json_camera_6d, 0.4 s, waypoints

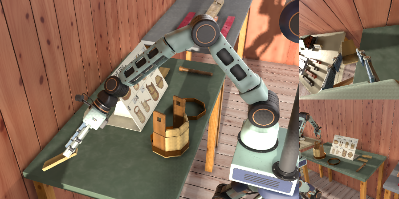R -286 173 1288, -61 78 16, -10 -27 96, 57. Base. Camera 1856, -3 -82 -57
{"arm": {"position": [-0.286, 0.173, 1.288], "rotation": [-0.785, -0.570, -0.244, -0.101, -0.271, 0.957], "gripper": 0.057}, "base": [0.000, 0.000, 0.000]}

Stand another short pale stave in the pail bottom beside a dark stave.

{"arm": {"position": [-0.173, 0.125, 1.353], "rotation": [-0.968, -0.152, -0.200, -0.146, -0.307, 0.940], "gripper": 0.047}, "base": [0.000, 0.000, 0.000]}
